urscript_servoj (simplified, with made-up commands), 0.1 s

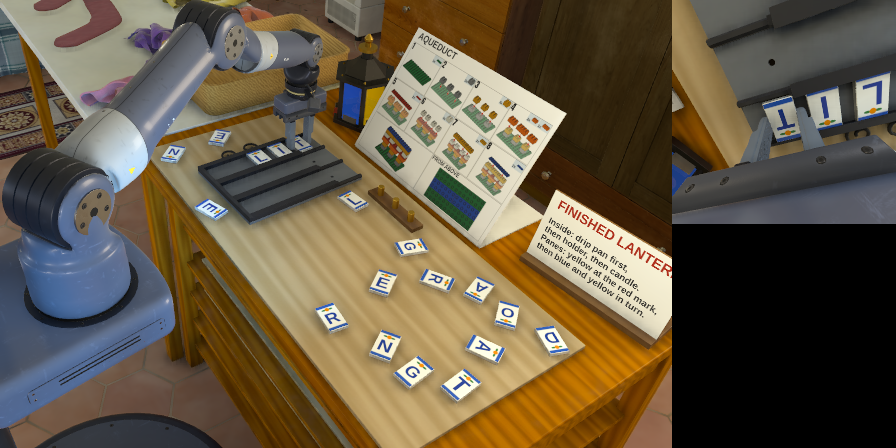R joints -18 78 32 0 71 114, 683 206 34, -1 -1 -100, -99 10 1, 34. Torso joints 539. Base. Camera -203 -763 878, 56 53 -64, 72 -69 6
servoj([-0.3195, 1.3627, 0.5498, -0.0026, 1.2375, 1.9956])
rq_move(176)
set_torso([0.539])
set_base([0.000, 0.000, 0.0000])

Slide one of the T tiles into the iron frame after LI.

servoj([-0.3320, 1.3051, 0.6736, -0.0027, 1.1729, 2.0080])
rq_move(255)
